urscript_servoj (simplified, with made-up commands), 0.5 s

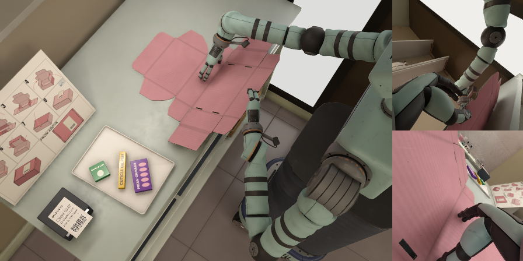R joints 56 11 -17 41 89 -88 -50, 574 -69 835, 2 2 -100, 7 100 2, 81, tips 11 -7 103, 18 89 104, 1 92 105. L joints 7 35 -40 126 26 -14 12, 367 13 959, 47 -64 -61, -40 46 -79, 28, tips 12 -20 104, 18 -60 105, 4 -60 105. Torso joints 297. Base. Camera 171 651 2162, 21 -33 -92, -81 -58 2
right: servoj([0.9726, 0.1921, -0.3051, 0.7092, 1.5466, -1.5306, -0.8792])
right: rq_move(0)
right: set_thumb([0.011, -0.007, 0.103])
right: set_index([0.018, 0.089, 0.104])
right: set_middle([0.001, 0.092, 0.105])
left: servoj([0.1213, 0.6162, -0.7012, 2.1913, 0.4600, -0.2460, 0.2009])
left: rq_move(167)
left: set_thumb([0.012, -0.020, 0.104])
left: set_index([0.018, -0.060, 0.105])
left: set_middle([0.004, -0.060, 0.105])
set_torso([0.297])
set_base([0.000, 0.000, 0.0000])

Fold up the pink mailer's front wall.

right: servoj([0.6842, 0.2822, -0.3610, 1.3450, 1.4040, -1.5137, -0.6344])
right: set_thumb([0.013, -0.010, 0.104])
right: set_middle([0.003, 0.090, 0.105])
left: servoj([0.0310, 0.6147, -0.7852, 2.0763, 0.3527, -0.0308, 0.0899])
left: rq_move(163)
left: set_thumb([0.013, -0.018, 0.104])
left: set_index([0.018, -0.061, 0.105])
